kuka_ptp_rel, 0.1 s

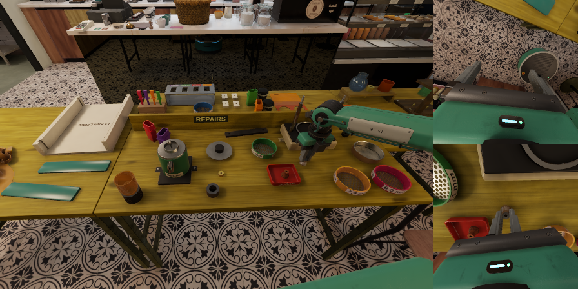R joints 87 68 -102 99 -93 76 -150, 556 -440 33, 0 1 -100, 3 -100 -1, 17. L joints -53 83 79 112 96 -115 17, 379 570 274, 0 0 -100, 0 -100 0, 110. Torso joints 585. Base. Head -10 44. Camera 134 -14 579, 71 -12 -70, -17 -99 0

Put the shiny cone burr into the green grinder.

R: PTP_REL {A1 0.55, A2 0.22, A3 0.37, A4 0.38, A5 0.26, A6 0.84, A7 0.08}
R: GRIP(0.3)
